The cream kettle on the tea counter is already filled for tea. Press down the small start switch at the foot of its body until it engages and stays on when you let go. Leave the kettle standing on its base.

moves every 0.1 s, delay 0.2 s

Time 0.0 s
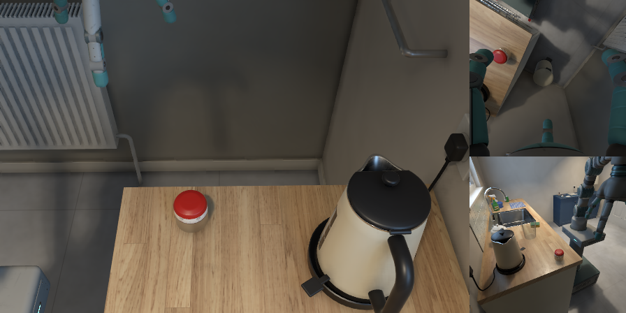C550 R450619413500600500498500600184t500394679i591553679m409553679e395567323

hold
Rt500509504i496498502m504498502
Rt500545512i479490509m521488509
Rt500584508i454478512m544474512
Rt500610486i442471509m556467509
Rt500593470i449474502m549470502
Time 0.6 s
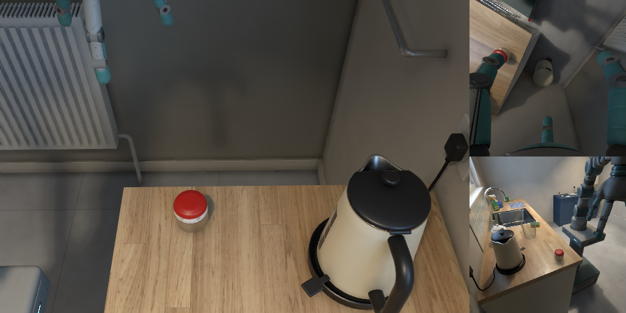C550 R450619413500600500498500600155t500423689i580547684m420546685e395567323

Rt500552474m530482498
Rt500519487i490496499m509494499
Rt500505496i498499499m502499499
Rt500493506i496496490m504498490
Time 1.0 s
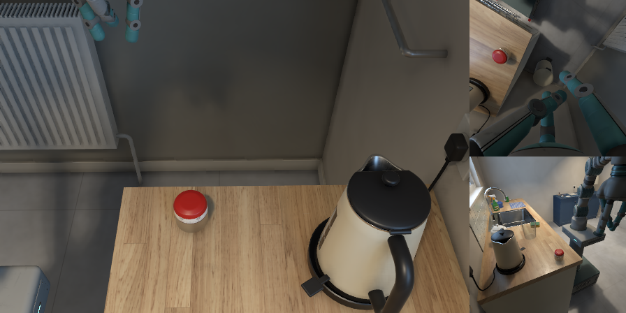C550 R450619413500600500498500600040t500530663i523519690m474514690e395567323

Rt500482511i495493469m507497469
Rt500470516i502496449m500501449
Rt500482509i508501456m494504456
Rt500490505i507504473m493505474
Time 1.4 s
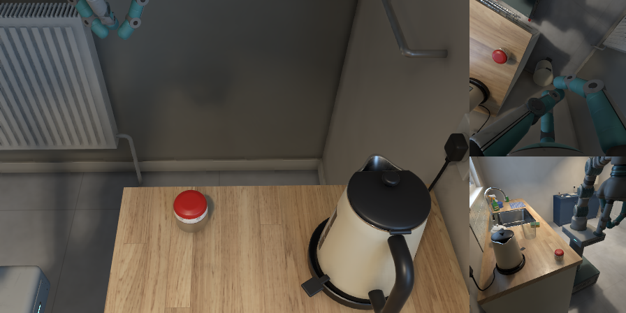C550 R450619413500600500498500600019t500520670i516511670m484509669e395567323

Rt500494502i505502494
Rt500495501i503501497m498502497
Rm499501498
R505502494499498499500
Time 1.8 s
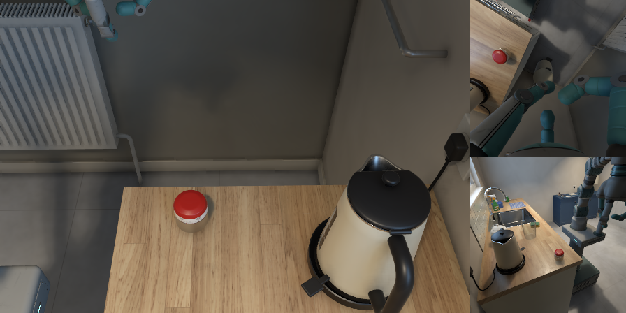C550 R450619413500600500498500600018t500501679i524514634m476514634e395567323

R513505486497495498500
R522508477495492497500
R530511468493489495500
R534513464492488494500
